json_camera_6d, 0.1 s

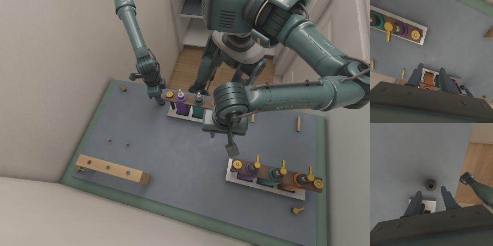R -117 -123 846, 10 39 91, -4 -92 40, 47. L 112 37 562, 9 39 91, -98 -10 15, 41. Base. Camera 783, -9 -39 -91
{"right": {"position": [-0.117, -0.123, 0.846], "rotation": [-0.994, 0.077, 0.074, -0.041, -0.916, 0.399], "gripper": 0.047}, "left": {"position": [0.112, 0.037, 0.562], "rotation": [-0.153, 0.913, -0.377, -0.984, -0.104, 0.147], "gripper": 0.041}, "base": [0.000, 0.000, 0.000]}

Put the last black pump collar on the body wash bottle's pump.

{"right": {"position": [-0.116, -0.122, 0.849], "rotation": [-0.994, 0.077, 0.074, -0.041, -0.916, 0.399], "gripper": 0.047}, "left": {"position": [0.112, 0.037, 0.562], "rotation": [-0.153, 0.913, -0.377, -0.984, -0.104, 0.147], "gripper": 0.041}, "base": [0.000, 0.000, 0.000]}
